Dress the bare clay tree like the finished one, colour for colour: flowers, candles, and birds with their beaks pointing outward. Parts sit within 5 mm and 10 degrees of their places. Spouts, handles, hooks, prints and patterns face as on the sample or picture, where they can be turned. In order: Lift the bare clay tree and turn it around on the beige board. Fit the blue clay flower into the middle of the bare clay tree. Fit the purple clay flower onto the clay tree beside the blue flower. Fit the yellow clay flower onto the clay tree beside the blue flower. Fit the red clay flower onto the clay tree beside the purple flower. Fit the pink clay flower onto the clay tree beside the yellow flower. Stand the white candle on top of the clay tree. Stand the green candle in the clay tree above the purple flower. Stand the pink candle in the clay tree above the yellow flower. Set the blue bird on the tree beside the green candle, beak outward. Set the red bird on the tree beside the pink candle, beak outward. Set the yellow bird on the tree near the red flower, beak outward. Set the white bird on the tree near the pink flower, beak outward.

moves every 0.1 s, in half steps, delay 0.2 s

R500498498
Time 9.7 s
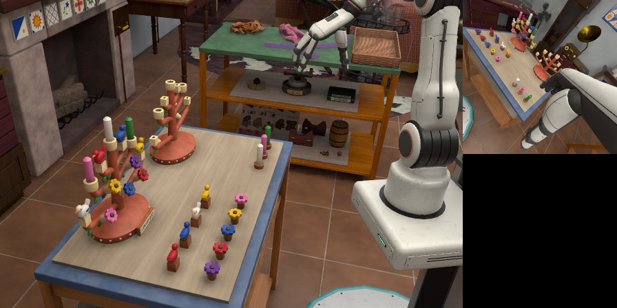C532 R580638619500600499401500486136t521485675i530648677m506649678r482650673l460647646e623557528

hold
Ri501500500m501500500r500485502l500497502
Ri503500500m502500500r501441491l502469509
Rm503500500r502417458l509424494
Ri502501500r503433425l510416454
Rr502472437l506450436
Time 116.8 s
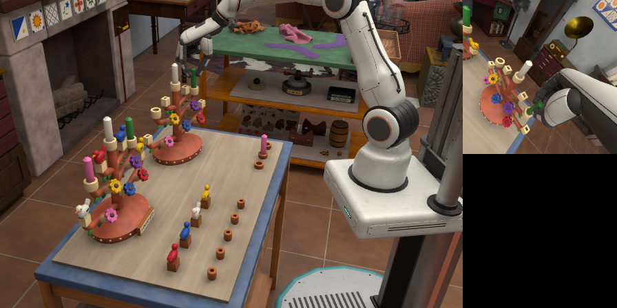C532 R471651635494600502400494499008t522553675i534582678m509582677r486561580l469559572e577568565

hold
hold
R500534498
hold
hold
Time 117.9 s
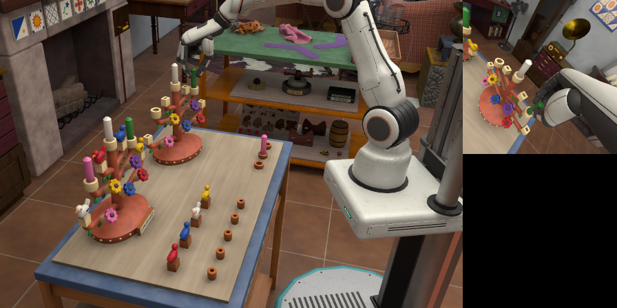C532 R471651635492600501400492499008t522553675i534582678m509582677r486561580l469559572e577567566

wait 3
R503532496
hold
R500532498
hold
hold
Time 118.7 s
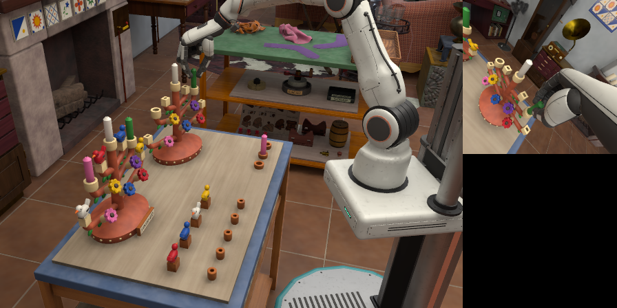C532 R471651635492600502400492499008t522553675i534582678m509582677r486561580l469559572e577567565

hold
R502532498500500500500
R502530498
hold
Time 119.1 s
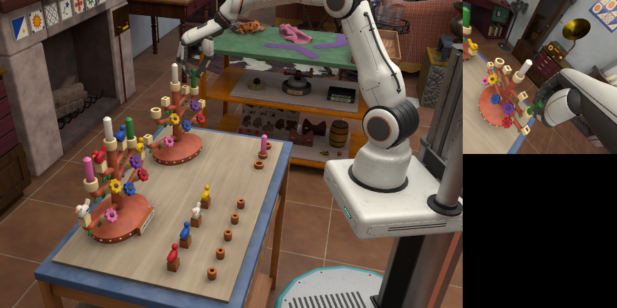C532 R471652635492600502400492499008t522553675i534582678m509582677r486561580l469559572e577567565

hold
hold
hold
R500528498
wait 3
R500530498
R500534498500498500500
R502536498
R502536498
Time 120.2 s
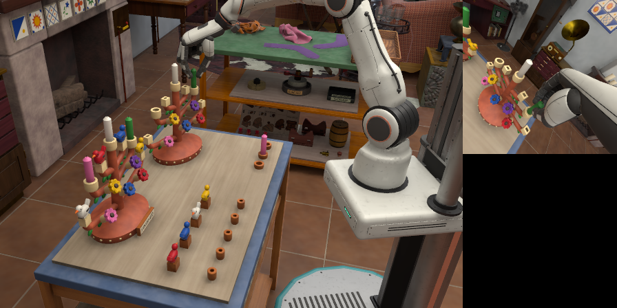C532 R471652635491600502400491499008t522553675i534582678m509582677r486561580l469559572e578567565

R500534498
hold
hold
R500532498
R500530498t502522492i498488496m499489495
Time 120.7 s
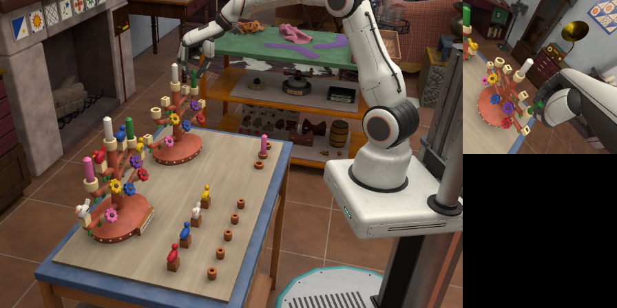C532 R471652635490599502401490499008t522553675i534582678m509582677r486561580l469559572e578567565

R500520498t501507498i499496499m500496499
R500510498499502496500t500499500i500501500m501500500
R500508498t500499500i500501500m500501500
Rt500499500i500502500m500502500
Rt500498500i500502500m500502500
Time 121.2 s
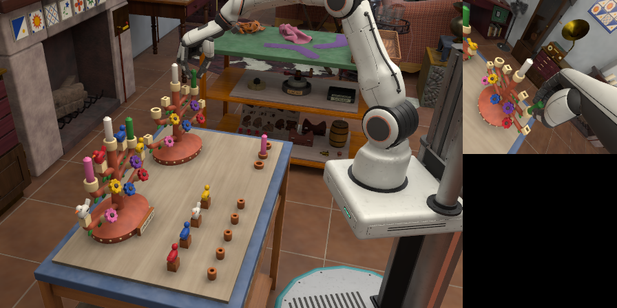C532 R471652635491600502400491500011t522551676i534583678m509583678r486561580l469559572e578567565

Rt500494500i499506500m500506500r500499502l500499502
Rt499491501i499507500m500507500r500498506l500500504
R503490496t499494501i500505500m500505500r500498504l500499505
R505470497r500498509
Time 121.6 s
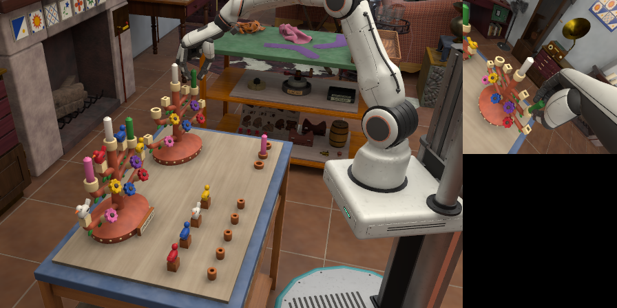C532 R471654635492600502400492500020t522547676i533588678m509588678r486560581l469559574e577567565

R509446495l502496505
R520424491i500499500m500499500r500499506l501498506
R539420482500498500500t500497500i500502500m500502500r500500503l501498504
R570436466500496498500l500500503
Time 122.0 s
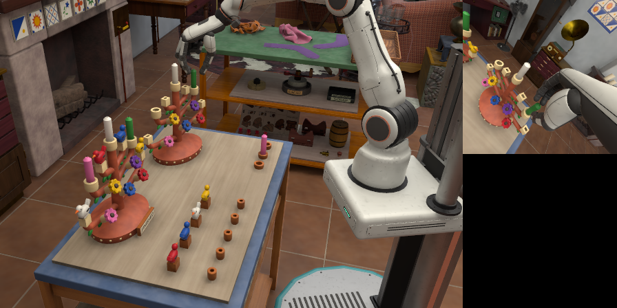C532 R472646635492600502400492500028t521542677i534591678m509591678r486557591l470556580e579566564

R592470455499496496500r500500501
R599508450499494496500
R599542450499494496500
R592564453497494493500
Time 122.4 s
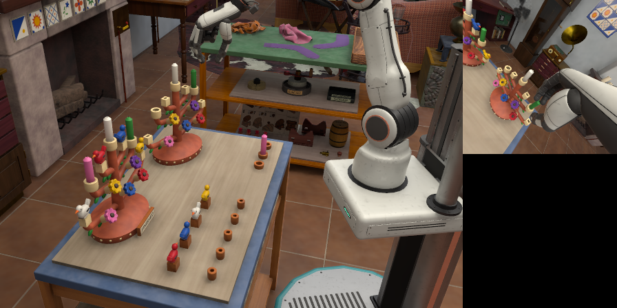C532 R490636627492600502400493497033t521539677i534593678m509593678r486557593l469555584e592557552

R584574456497494493500
R579584457497494493500
R575588459497494493500
R571590460499494492500
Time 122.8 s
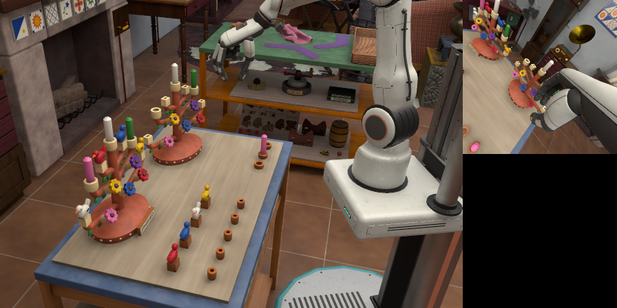C532 R509651617495600501400495493033t521539677i534593678m509593678r486557594l469555584e600554544

R569590460499494494500
R567590460499494494500
R560584465499494494500
R551574467
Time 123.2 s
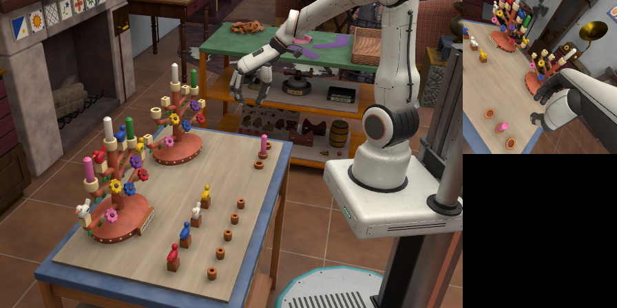C532 R524671609498600501401498489033t521539677i534593678m509593678r486557594l469555584e603553542

R540560474498498498500
R529544480
R518528489
R509512493
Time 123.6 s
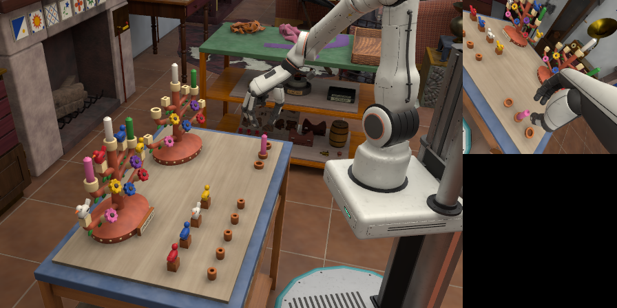C532 R533684604499600500401499487033t521539677i534593678m509593678r486557594l469555584e603554543

R503502496500500498500
hold
hold
hold
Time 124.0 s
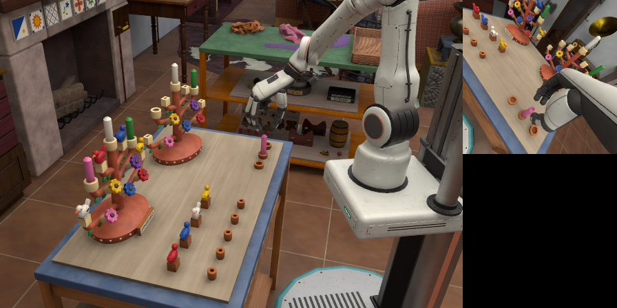C532 R534686603500600500401500487033t521539677i534593678m509593678r486557594l469555584e603554543

hold
R498500500
R498500502
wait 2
R500514500t500502500i500498500m500499500
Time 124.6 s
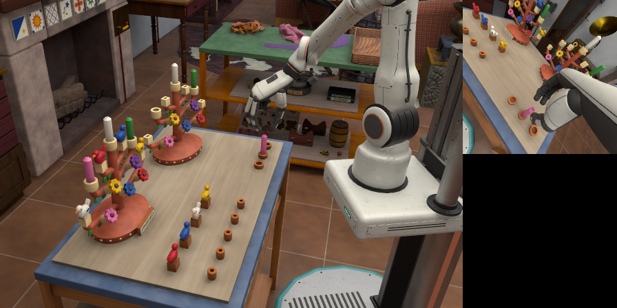C532 R534686603500600500401500486033t521539677i534593678m509593678r486557594l469555584e603554544

R500532500t500504500
R498546500498500502500t501508498i500496499m500497499r500500497l501501498
R500548500t500502500i500499500m500499500r499500500l501500500
R500540500t500505499i499497499m500497499r500500499l500500499
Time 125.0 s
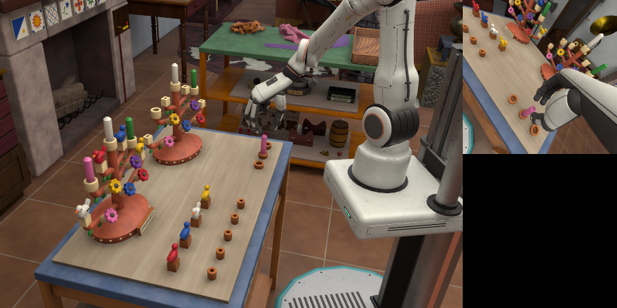C532 R534689603501600500401501486030t521541677i534592678m509593678r486557594l469555584e601554546

R500528498t500501501i500496500m500497501r500500502l500500501
R500514498t500502501m500496501l500500501
R500506500t500502501i500497501m500496501
Rt500504500i500496500m500495500
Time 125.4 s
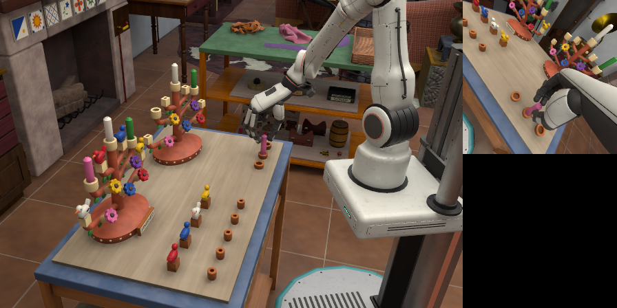C532 R534698603500600499401500486020t522546676i533587678m509589678r486557593l470556584e598556553

Rt500505500i500495500m500494500
Rt500502500i500495500m500494500
Rt500499500i500500499m500494500
R500496498t500505499i500498499m500498499
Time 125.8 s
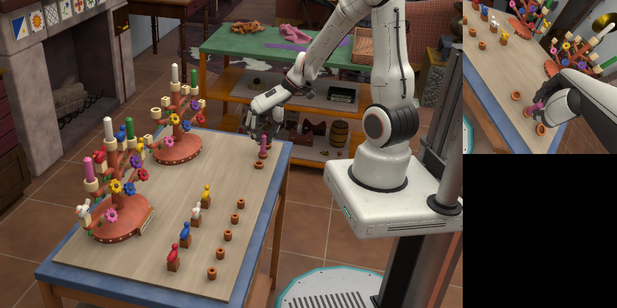C532 R534699604500600499401500486013t521549677i534584678m509583678r486557594l470556585e598557553

R500480498t501514496i499495498m500497497r500500497l501500497
R498458498t501516495i499493498m500496497r500500496l501501496
R483430495r500500496
R465412493i498492498m500494497r500500496l501501496
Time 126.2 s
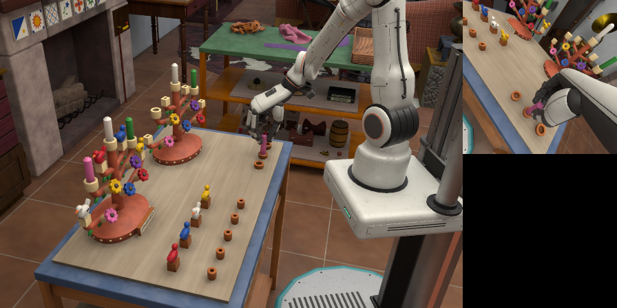C532 R534696603500600499401500486010t521550677i534583678m509581678r486557592l470556583e599555550

R445400490500502500500t502515496m500493497r500500496
R431398488500504500500t502516495i498491497m499492496r500501496l500501497
R421402486500504500500t502517495i498490497r500501496l500501497
R418406483500504500500r500501496l500501497
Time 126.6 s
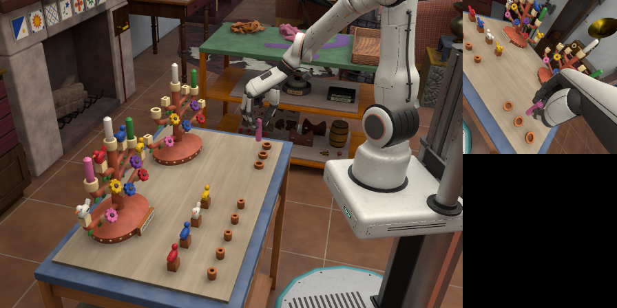C532 R527680602500600500401500487010t521551676i534583678m509581678r486557587l470557579e603553541

R412410483498504502500r499501496l500501497
R410416482500504502500
R404420481500504502500r499502498l500501498
R400426479500506502500
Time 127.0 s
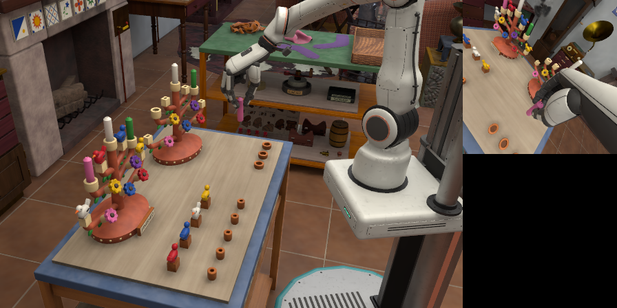C532 R509660599501600500401501490009t521551677i534582678m508581677r486558582l470558575e604553537

R396436478499506504500
R392442478499504504500i498490496m500493497r500502498l500500499
R390454479499504504500
R384464478501506504500
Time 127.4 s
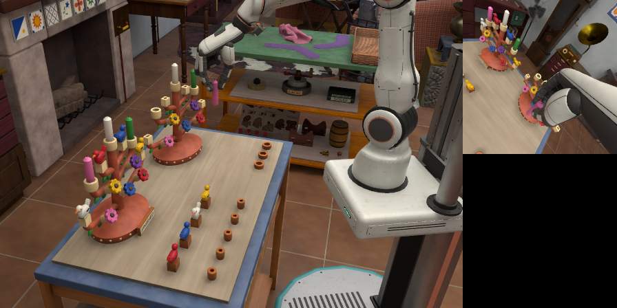C532 R487644594501600500400501494009t521551677i534582678m508581677r485560581l469559573e598554539

R380482478
R386498479501504504500
R401518485499504504500
R423530488
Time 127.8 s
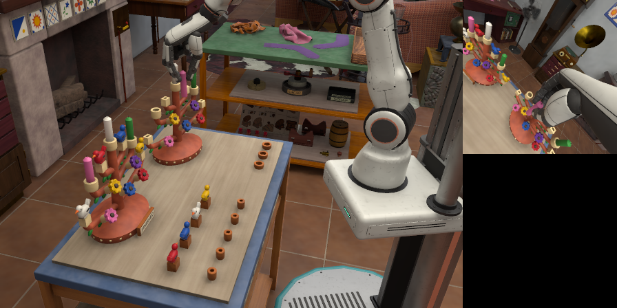C532 R462636589501600500400501497009t521551677i534582678m509581678r486561579l468559572e584558544

R448534494
R472528496501502504500
R490516498
hold
